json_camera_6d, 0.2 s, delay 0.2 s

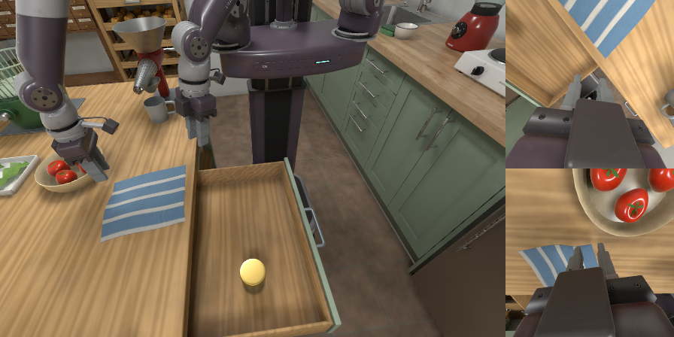R -393 8 602, 4 68 73, -31 -68 66, 30. L -143 -82 607, -10 75 66, -73 -50 47, 32. Camera 1381, -4 -69 -72
{"right": {"position": [-0.393, 0.008, 0.602], "rotation": [-0.951, 0.250, -0.182, -0.307, -0.685, 0.661], "gripper": 0.030}, "left": {"position": [-0.143, -0.082, 0.607], "rotation": [-0.681, 0.430, -0.593, -0.726, -0.504, 0.468], "gripper": 0.032}}

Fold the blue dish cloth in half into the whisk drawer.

{"right": {"position": [-0.392, 0.008, 0.602], "rotation": [-0.950, 0.250, -0.186, -0.310, -0.684, 0.660], "gripper": 0.030}, "left": {"position": [-0.222, -0.040, 0.623], "rotation": [-0.840, 0.231, -0.491, -0.518, -0.607, 0.603], "gripper": 0.032}}
